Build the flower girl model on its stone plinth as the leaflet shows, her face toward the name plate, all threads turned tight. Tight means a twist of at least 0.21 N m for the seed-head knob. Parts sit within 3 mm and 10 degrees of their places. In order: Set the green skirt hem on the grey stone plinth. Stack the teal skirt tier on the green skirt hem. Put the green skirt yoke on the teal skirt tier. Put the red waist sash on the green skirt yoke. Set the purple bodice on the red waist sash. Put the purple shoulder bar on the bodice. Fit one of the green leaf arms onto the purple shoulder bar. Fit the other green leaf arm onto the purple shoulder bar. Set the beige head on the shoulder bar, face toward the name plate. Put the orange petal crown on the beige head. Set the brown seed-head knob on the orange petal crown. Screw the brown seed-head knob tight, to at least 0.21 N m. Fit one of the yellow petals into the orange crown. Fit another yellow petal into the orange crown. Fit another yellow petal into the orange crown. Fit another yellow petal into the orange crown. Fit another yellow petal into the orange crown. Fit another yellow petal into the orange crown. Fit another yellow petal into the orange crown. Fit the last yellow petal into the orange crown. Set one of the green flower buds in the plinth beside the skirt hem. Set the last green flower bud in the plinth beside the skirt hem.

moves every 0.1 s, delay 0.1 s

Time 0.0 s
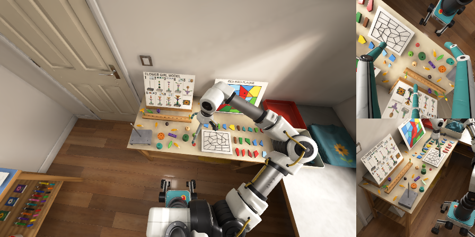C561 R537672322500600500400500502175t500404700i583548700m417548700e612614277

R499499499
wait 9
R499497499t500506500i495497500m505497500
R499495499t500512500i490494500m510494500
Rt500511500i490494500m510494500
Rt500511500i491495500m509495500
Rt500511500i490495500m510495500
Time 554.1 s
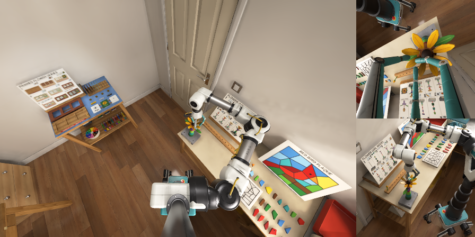C561 R540717352513599489529507595023t500476699i504503696m479512699e608647316

R509468518505516493500e492475501
R519476535507522490500e488470502
R527487549509526488500
R532505558511527488500
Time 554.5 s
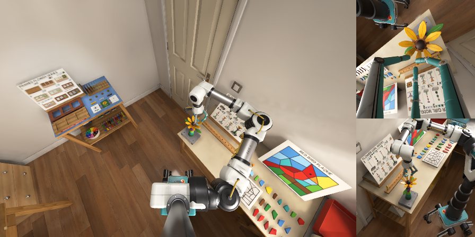C561 R544707358519598491545500590023t500476699i504503696m479512699e605638317

R533520559512526488500
R531537554512524489500
R527548548512522490500
R522559540512521491500
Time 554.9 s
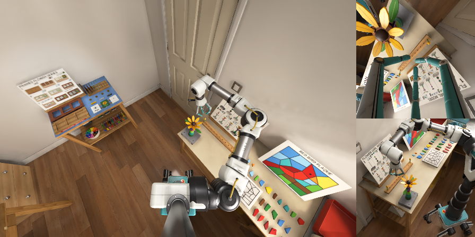C561 R557713379530595495570481569023t500476699i504503696m479512699e598638321

R518566532513520491500
R512571524513519491500
R508573516513518492500
R504567509512516494500
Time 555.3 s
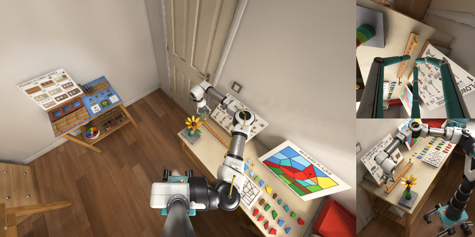C561 R565735392540592499582465546023t500476699i504503696m479512699e591649326

R502558504510513495500
R500541501507508497500
R499526499505505498500
R499512499
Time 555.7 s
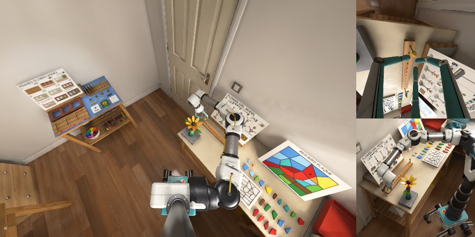C561 R567756395546589502585455526023t500476699i504503696m479512699e585660328

hold
hold
hold
Rt500503500i514508503m502499500
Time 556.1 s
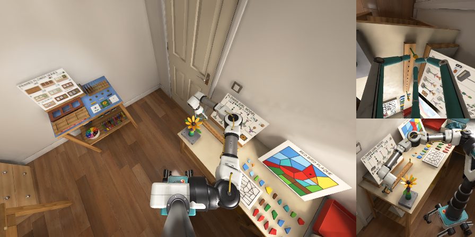C561 R567760395547588503586454523023t500476699i504503696m479512699e585662329

Rm503498500
Ri510506503
Rt500501500
hold
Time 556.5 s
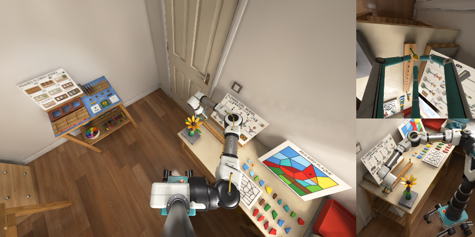C561 R567760395547588503586454523029t500479699i518511700m482510699e585662328

hold
R504510500
R510520500
R511524500
R509517500
R504509500
